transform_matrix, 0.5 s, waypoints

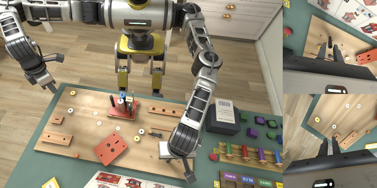R 402 -322 184, 0 0 -100, 71 71 0, 15. L 618 159 108, 0 0 -100, 9 -100 0, 23. Base. Camera 758 59 742, -53 -4 -84, -7 100 0
right matrix: -0.705 0.709 0.000 0.402 0.709 0.705 0.002 -0.322 0.001 0.002 -1.000 0.184; gripper: 0.015
left matrix: 0.996 0.091 0.004 0.618 0.091 -0.996 -0.002 0.159 0.003 0.002 -1.000 0.108; gripper: 0.023
base: 0.000 0.000 0.000

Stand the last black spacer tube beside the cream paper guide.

right matrix: -0.711 0.703 0.003 0.402 0.703 0.711 -0.001 -0.322 -0.002 0.001 -1.000 0.184
left matrix: 0.996 0.089 0.004 0.618 0.089 -0.996 -0.002 0.158 0.004 0.002 -1.000 0.095
